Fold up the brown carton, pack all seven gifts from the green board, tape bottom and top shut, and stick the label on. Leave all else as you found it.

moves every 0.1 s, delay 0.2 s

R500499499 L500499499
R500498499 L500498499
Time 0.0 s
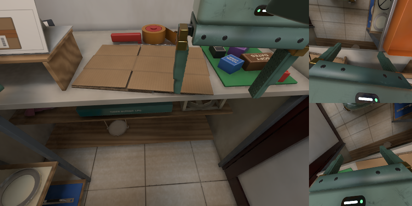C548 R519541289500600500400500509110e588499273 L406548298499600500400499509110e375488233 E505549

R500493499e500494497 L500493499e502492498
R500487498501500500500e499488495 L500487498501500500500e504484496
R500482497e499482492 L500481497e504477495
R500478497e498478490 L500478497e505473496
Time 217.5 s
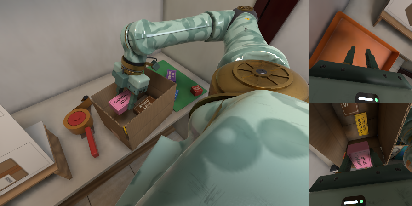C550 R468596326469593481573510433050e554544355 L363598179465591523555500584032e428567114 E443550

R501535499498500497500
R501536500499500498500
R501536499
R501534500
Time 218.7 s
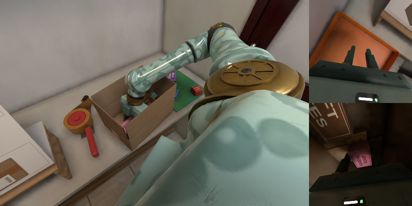C550 R468632325477594475574500432061e546554357 L363598179465591523555500584032e428567114 E443550

R501476500500501500500
R501453500
R501441500
R500441500500500500500
R499441500
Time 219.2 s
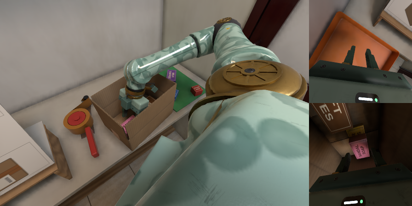C550 R468616325476594475573500432061e550549356 L363598179465591523555500584032e428567114 E443550

R501441502
R507448508502498499500
R514459518504497498505
R524475532507494497500
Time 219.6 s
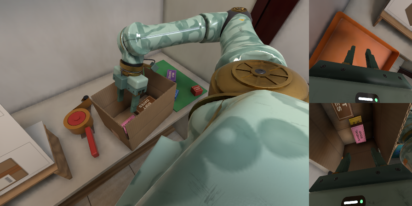C550 R470593327477594476574501432061e553543356 L363598179465591523555500584032e428567114 E443550

R534488544509492496503
R540497551510491496500
R541499553511490495504
R541500554512490495500
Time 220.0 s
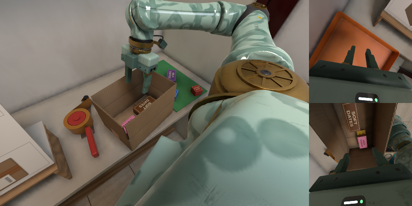C550 R482586343483597485580505440069e563541351 L363598179465591523555500584032e428567114 E443550

R541500554513490495503
R542500555513490495500e521500487
R541501555513490495503e517503488
R536506553512491494500
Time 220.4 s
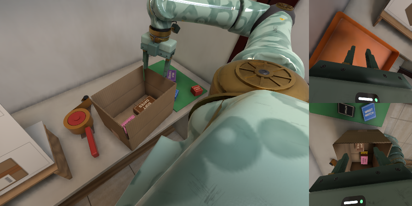C550 R499587365490600501588509453076e573540345 L363598179465591523555500584032e428567114 E443550

R531513552512491494500
R523522551512490493500
R516531550511490493500
R509538549511490493500
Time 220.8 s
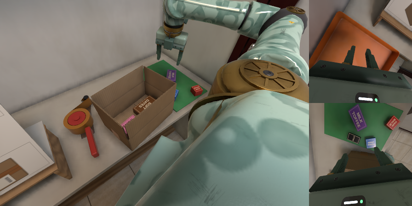C550 R511592387497599516594508467079e576541343 L363598179465591523555500584032e428567114 E443550

R506544547511491492500
R506548539510492493500
R508549530508493495500
R506532517505496497500
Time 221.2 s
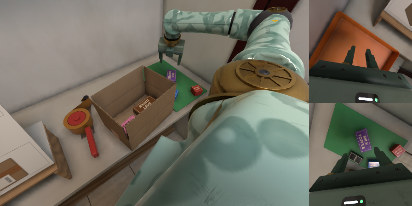C550 R514610405504596529598502480079e569542348 L363598179465591523555500584032e428567114 E443550

R503512506
hold
hold
R504515497501499500500
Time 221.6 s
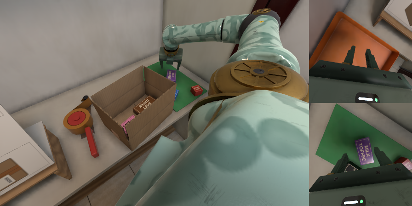C550 R516618410506594533599500483079e567544349 L363598179465591523555500584032e428567114 E443550

R507528494501498500500
R506532494
R503527496
R501524498
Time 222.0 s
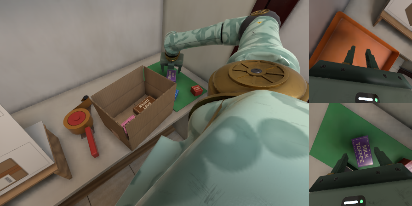C550 R518627408505594534599500485079e566544349 L363598179465591523555500584032e428567114 E443550

R501521499
R501513500
hold
hold
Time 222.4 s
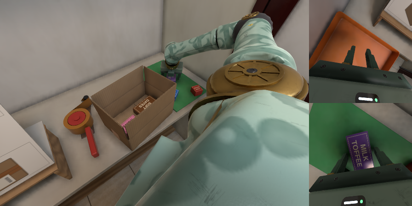C550 R518636408505594534599500485079e564546351 L363598179465591523555500584032e428567114 E443550

R500499499500499500494
hold
R500500500500500500494
hold
